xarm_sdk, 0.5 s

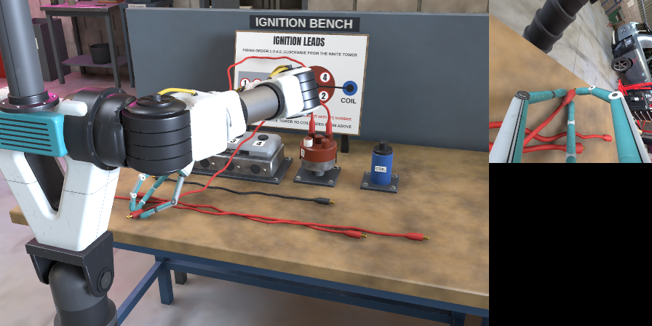R 350 83 15, -69 42 -59, 20 89 40, 23, tips 0 -17 198, 16 9 199, -15 10 199. Base. Camera -615 -610 699, 84 34 -43, 36 -93 -4
arm.set_servo_cartesian([350.1, 82.9, 15.4, 145.9, -44.7, -167.2])
arm.set_gripper_position(110)
arm.move_thumb(0.0, -16.6, 197.7)
arm.move_index(16.4, 9.4, 198.6)
arm.move_middle(-14.5, 10.1, 198.7)
base.move(0.0, 0.0, 0.0)

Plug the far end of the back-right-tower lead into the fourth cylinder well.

arm.set_servo_cartesian([351.0, 84.2, 10.5, 145.8, -44.3, -167.3])
arm.set_gripper_position(0)
arm.move_thumb(0.0, -2.4, 193.5)
arm.move_index(-1.8, -1.0, 191.3)
arm.move_middle(4.6, -4.3, 190.5)
base.move(0.0, 0.1, 0.0)
